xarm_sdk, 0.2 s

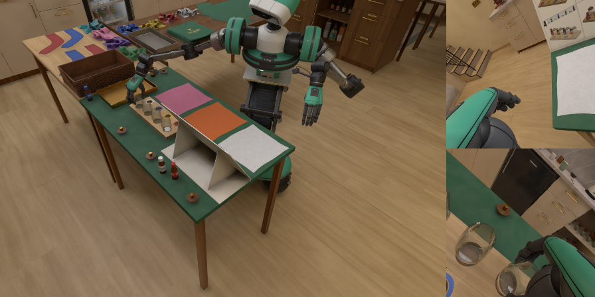R 437 -651 887, -1 0 -100, 89 -45 -1, 46, tips 15 15 124, 24 75 125, 6 75 125, -10 42 56, -22 41 51. L 461 241 993, 0 0 -100, -100 0 0, 96, tips 15 12 123, 21 -106 124, 4 -106 125, -12 -107 122, -28 -104 102. Base. Camera 1596 145 1792, -70 -18 -69, -27 96 2
right.set_servo_cartesian([437.4, -651.4, 887.0, -179.6, 0.5, 63.3])
right.set_gripper_position(404)
right.move_thumb(15.0, 14.8, 124.3)
right.move_index(23.6, 75.4, 125.4)
right.move_middle(6.1, 75.5, 125.1)
right.move_ring(-10.4, 42.4, 56.1)
right.move_little(-21.8, 41.3, 50.8)
left.set_servo_cartesian([461.1, 240.9, 992.8, 180.0, 0.0, -90.0])
left.set_gripper_position(850)
left.move_thumb(15.1, 12.0, 123.1)
left.move_index(21.1, -105.7, 124.2)
left.move_middle(4.0, -106.2, 125.3)
left.move_ring(-12.5, -106.9, 121.5)
left.move_little(-28.1, -104.4, 102.2)
base.move(0.0, 0.0, 0.0)

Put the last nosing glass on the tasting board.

right.set_servo_cartesian([437.7, -651.6, 883.5, -179.6, 0.5, 63.3])
right.set_gripper_position(275)
right.move_thumb(16.0, 29.9, 122.3)
right.move_index(22.7, 67.2, 124.2)
right.move_middle(6.1, 68.8, 123.3)
right.move_ring(-10.6, 42.6, 55.8)
right.move_little(-21.4, 41.3, 50.7)
left.set_servo_cartesian([461.1, 241.0, 992.7, 180.0, 0.0, -90.0])
base.move(-0.1, 0.0, 0.0)
